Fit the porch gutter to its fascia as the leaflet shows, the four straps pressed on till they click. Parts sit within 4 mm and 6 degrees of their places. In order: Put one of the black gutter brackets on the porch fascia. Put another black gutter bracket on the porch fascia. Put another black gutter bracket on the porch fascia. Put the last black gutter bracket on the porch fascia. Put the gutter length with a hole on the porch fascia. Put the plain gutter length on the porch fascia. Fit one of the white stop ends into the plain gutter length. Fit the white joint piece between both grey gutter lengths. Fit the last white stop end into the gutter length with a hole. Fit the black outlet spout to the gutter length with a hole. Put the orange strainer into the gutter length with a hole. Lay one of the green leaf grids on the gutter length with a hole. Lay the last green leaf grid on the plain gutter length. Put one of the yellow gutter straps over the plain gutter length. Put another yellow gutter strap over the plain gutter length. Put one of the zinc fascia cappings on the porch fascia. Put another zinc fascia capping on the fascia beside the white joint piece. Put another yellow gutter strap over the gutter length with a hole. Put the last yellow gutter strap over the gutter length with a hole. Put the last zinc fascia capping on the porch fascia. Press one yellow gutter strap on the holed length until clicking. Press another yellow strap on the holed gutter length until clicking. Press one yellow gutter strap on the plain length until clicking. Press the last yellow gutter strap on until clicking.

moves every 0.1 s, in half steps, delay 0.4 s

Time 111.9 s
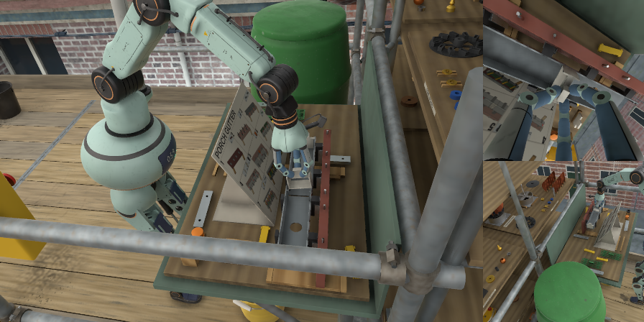C540 R517661430517598494477497403016t500487648i515510648m486510648e442561477

R513506497505500522500
R513508497503500518500
R508508499501500511500
R502506501
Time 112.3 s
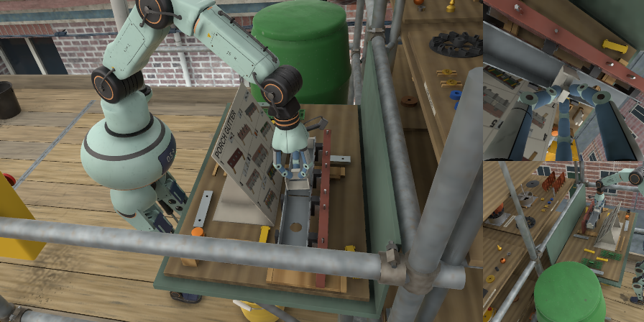C540 R517662430507600495477497403016t500487648i515510648m486510648e446565476

hold
hold
hold
hold
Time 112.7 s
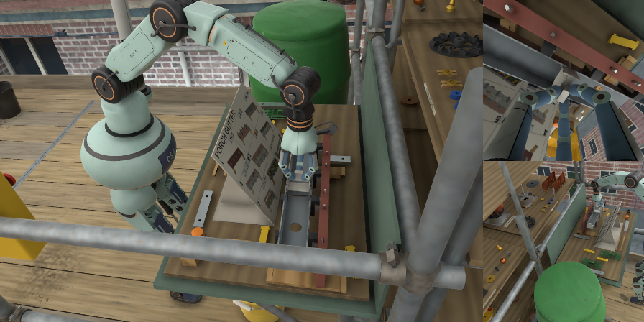C540 R518664430498600497478497403016t500487648i515510648m486510648e450571474

hold
hold
R500498500
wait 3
R500508500500500497500
R499516502
